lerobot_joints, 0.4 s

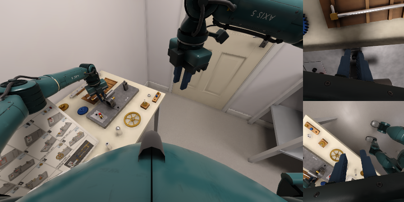R joints 101 33 -83 109 -76 99 -40, 395 -93 343, -1 1 -100, -88 -47 1, 28. L joints 71 28 -94 39 -86 72 52, 585 307 41, -6 -6 -100, 66 -75 1, 14. Torso joints 490. Base. Head 0 50. Camera 106 0 593, 64 0 -77, 0 -100 0
{"right_j1.pos": 100.7, "right_j2.pos": 32.6, "right_j3.pos": -82.6, "right_j4.pos": 109.0, "right_j5.pos": -76.4, "right_j6.pos": 99.2, "right_j7.pos": -39.9, "right_grip.pos": 25, "left_j1.pos": 71.5, "left_j2.pos": 28.1, "left_j3.pos": -93.8, "left_j4.pos": 39.1, "left_j5.pos": -86.4, "left_j6.pos": 71.9, "left_j7.pos": 51.9, "left_grip.pos": 13, "t1.pos": 489.8, "forward.pos": 0.0, "left.pos": 0.0, "turn_left.pos": 0.0, "pan.pos": 0.1, "tilt.pos": 50.1}

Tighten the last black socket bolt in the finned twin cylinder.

{"right_j1.pos": 100.9, "right_j2.pos": 32.6, "right_j3.pos": -82.5, "right_j4.pos": 108.9, "right_j5.pos": -76.2, "right_j6.pos": 99.4, "right_j7.pos": -39.9, "right_grip.pos": 25, "left_j1.pos": 73.0, "left_j2.pos": 33.1, "left_j3.pos": -97.9, "left_j4.pos": 47.7, "left_j5.pos": -84.1, "left_j6.pos": 66.5, "left_j7.pos": 110.1, "left_grip.pos": 12, "t1.pos": 488.2, "forward.pos": 0.0, "left.pos": 0.0, "turn_left.pos": 0.0, "pan.pos": 0.1, "tilt.pos": 50.1}
